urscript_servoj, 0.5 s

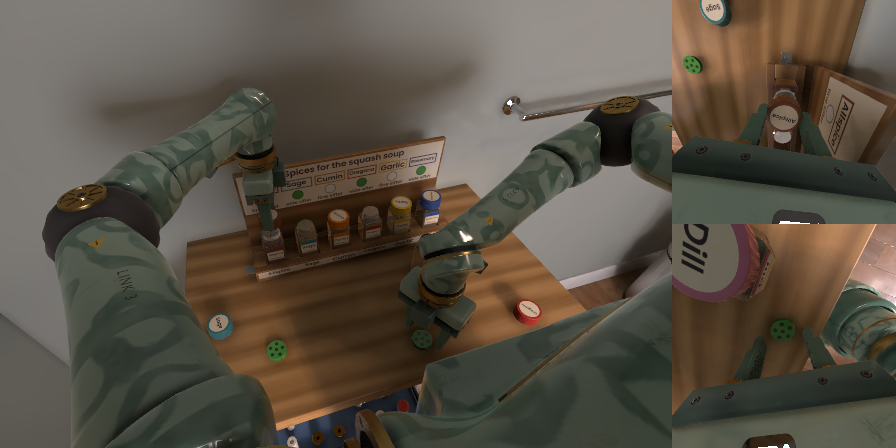R joints 90 13 -116 114 -129 80 -37, 316 -22 40, 0 0 -100, -87 -49 0, 52. L joints 91 28 -90 66 120 -105 151, 585 205 152, -1 0 -100, 98 -18 -1, 44. Torso joints 375. Base. Camera 60 209 609, 70 -19 -69, -28 -96 -2
servoj([1.5747, 0.2201, -2.0202, 1.9927, -2.2554, 1.3974, -0.6371]) # right
rq_move(134) # right
servoj([1.5821, 0.4814, -1.5715, 1.1505, 2.1005, -1.8306, 2.6390]) # left
rq_move(152) # left
set_torso([0.375])
set_base([0.000, 0.000, 0.0000])

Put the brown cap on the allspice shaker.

servoj([1.5774, 0.4828, -1.5704, 1.1482, 2.0897, -1.8221, 2.6301]) # left
rq_move(175) # left
